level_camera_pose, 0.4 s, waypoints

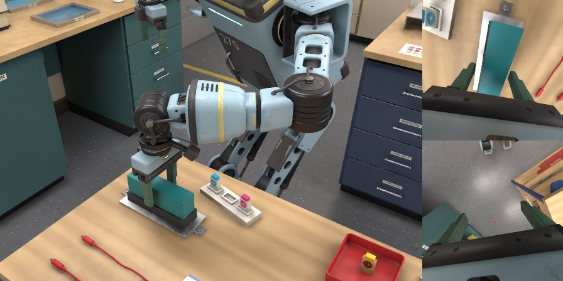R -176 514 1273, 0 100 0, 53 0 -85, 110. L -117 663 761, 0 100 0, -59 0 -81, 69. Camera 724, 0 57 82, 100 0 0
R456628568500600500553500415110 L471666440500600500441500419069

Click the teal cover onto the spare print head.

L471663440
